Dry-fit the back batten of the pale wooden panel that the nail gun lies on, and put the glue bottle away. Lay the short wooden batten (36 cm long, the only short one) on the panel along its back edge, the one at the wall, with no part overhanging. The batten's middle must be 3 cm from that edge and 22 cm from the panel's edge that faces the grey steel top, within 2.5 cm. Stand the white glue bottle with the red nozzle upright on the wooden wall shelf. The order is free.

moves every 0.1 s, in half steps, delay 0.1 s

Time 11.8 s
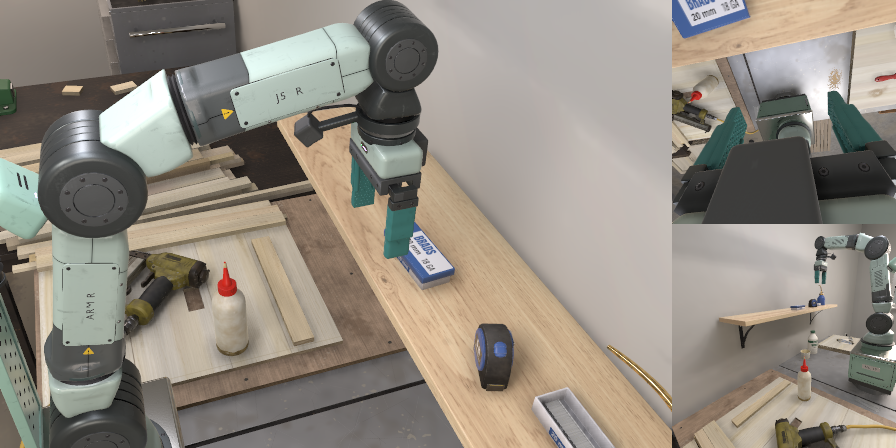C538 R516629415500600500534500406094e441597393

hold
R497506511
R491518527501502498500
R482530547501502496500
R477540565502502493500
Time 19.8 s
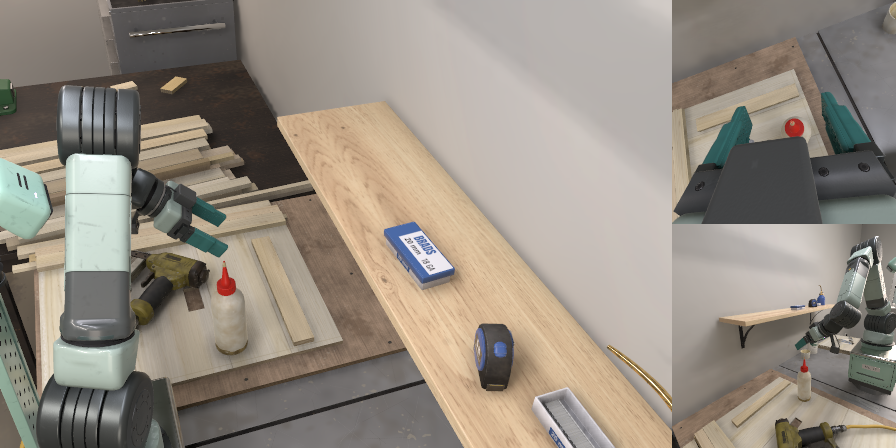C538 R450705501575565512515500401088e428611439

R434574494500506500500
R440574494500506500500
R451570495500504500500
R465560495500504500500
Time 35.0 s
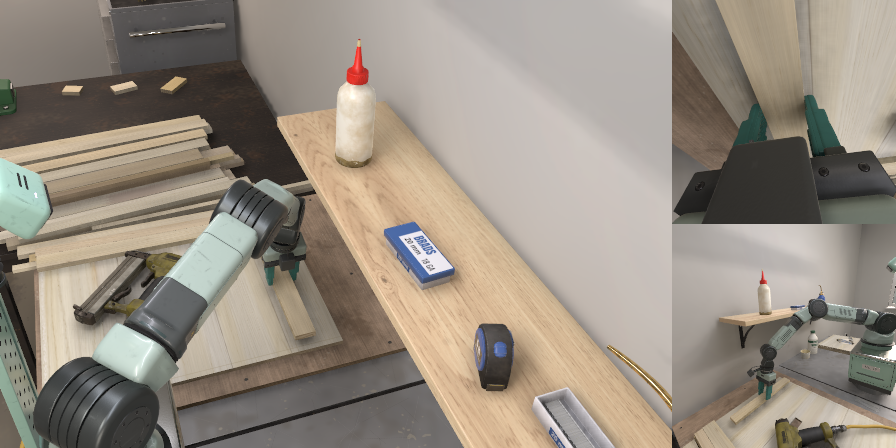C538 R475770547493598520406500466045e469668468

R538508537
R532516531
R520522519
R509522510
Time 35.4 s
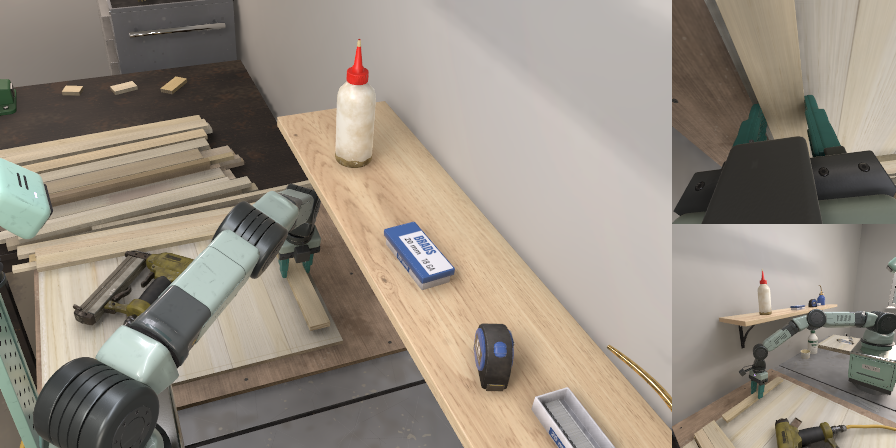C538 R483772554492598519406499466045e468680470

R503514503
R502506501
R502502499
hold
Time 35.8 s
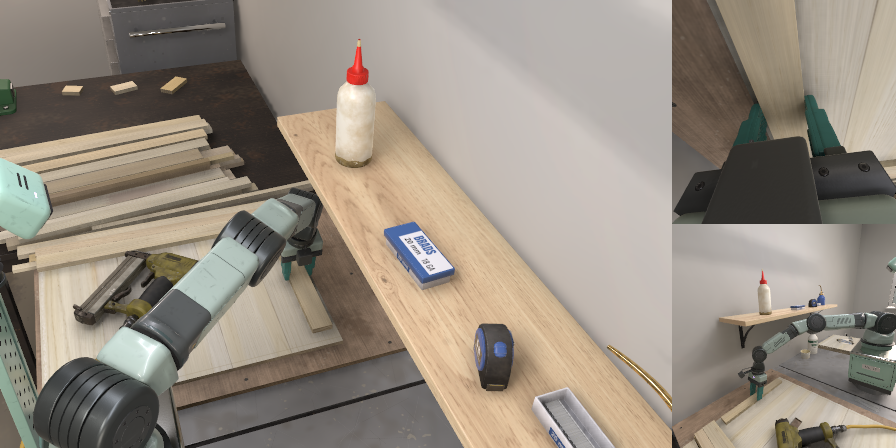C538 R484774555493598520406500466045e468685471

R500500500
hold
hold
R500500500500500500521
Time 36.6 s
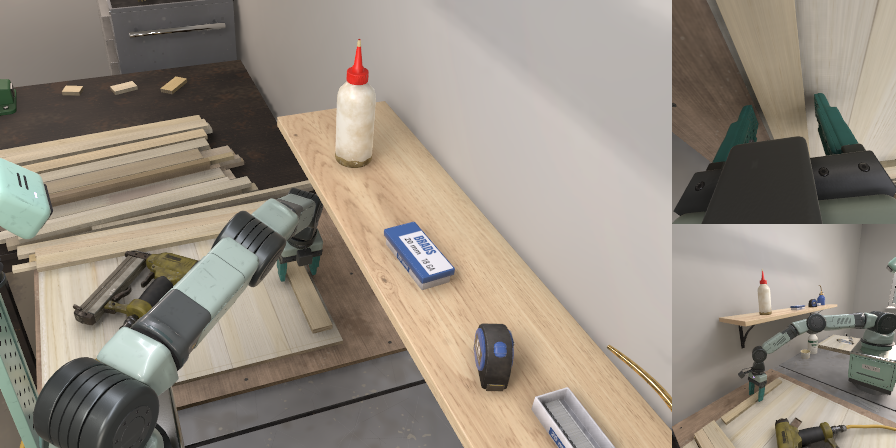C538 R484775555493598520406500466066e468686471

R498484501
R496468499
R478458496
R455456494e496434495
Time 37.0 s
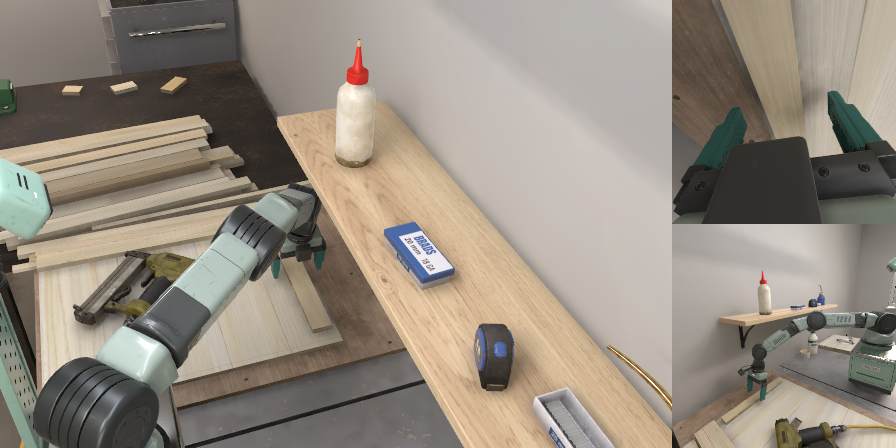C538 R483770555493598520406500466094e468682470

R432460494e484432496
R421466493e475436499
R423470493
R436476493
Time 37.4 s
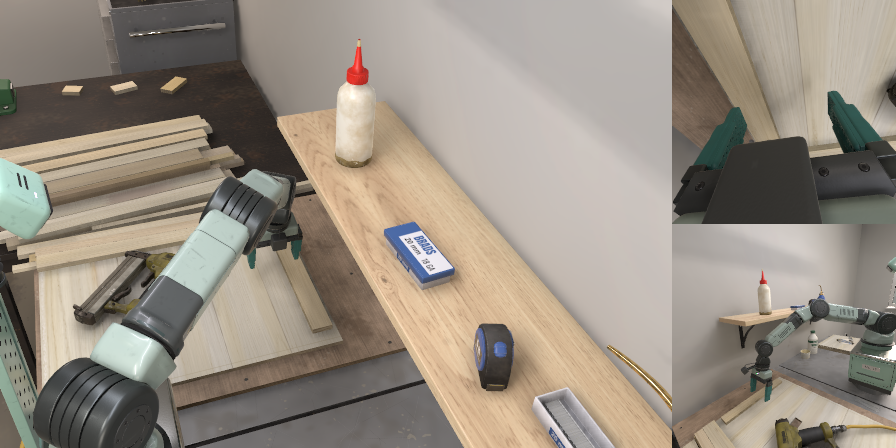C538 R468762553493598520406500466094e465668470

R453482495
R464486498
R480492497
hold
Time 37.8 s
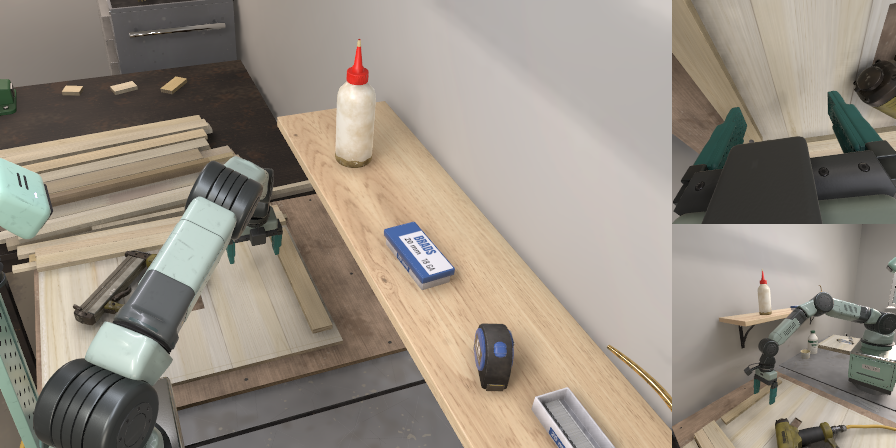C538 R458758552493598520406500466094e459660470

hold
hold
hold
hold
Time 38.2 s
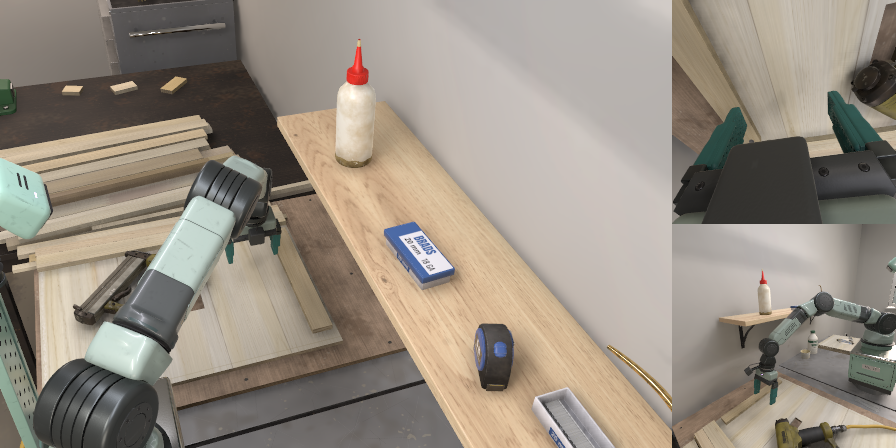C538 R458758552493598520406500466094e459660470

hold
hold
hold
hold
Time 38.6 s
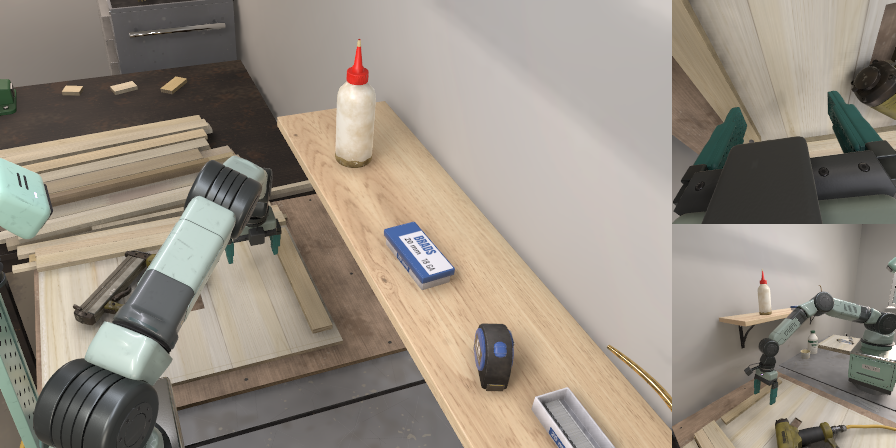C538 R458758552493598520406500466094e459660470

done
